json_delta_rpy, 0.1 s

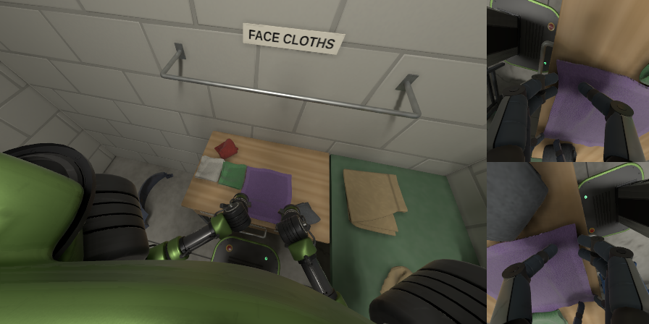R 291 -116 831, 2 6 -100, -98 22 -1, 30, tips 0 -24 145, 12 23 147, -12 23 147. L 290 67 831, 2 -7 -100, 98 20 1, 30, tips 0 24 145, 12 -23 146, -12 -23 146. Base. Head 14 60. Camera 95 16 1638, 49 12 -87, 24 -97 0

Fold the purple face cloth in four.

{"right": {"position": {"x": -0.4, "y": 0.2, "z": -1.1}, "rotation": {"roll": -0.6, "pitch": -0.3, "yaw": 1.1}}, "left": {"position": {"x": -0.5, "y": -0.2, "z": -1.0}, "rotation": {"roll": 0.9, "pitch": -0.4, "yaw": -1.1}}}
